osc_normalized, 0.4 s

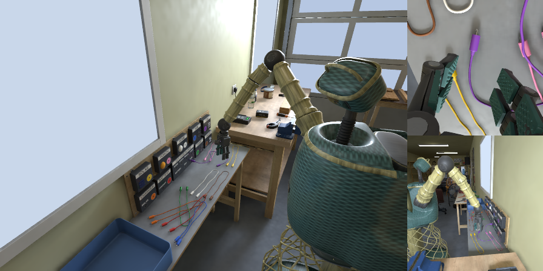R 600 -438 74, 3 4 -100, 74 -67 -1, 56. Base. Camera 325 843 942, 27 -84 -48, -96 -29 -2

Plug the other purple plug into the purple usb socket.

[-0.016, -0.011, -0.054, 0.003, -0.003, -0.007, 0.00, 0.000, 0.000, 0.000]
